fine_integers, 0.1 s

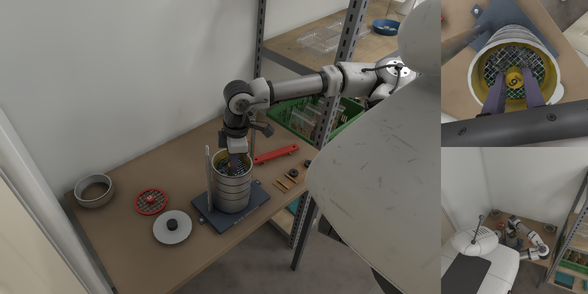R 587 -4 172, 2 5 -100, -86 52 1, 24. Base. Camera 120 394 809, 58 -44 -68, -62 -79 -2
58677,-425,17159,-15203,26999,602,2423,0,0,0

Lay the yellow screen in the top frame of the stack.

58688,-438,17174,-15174,26949,706,4023,0,0,0
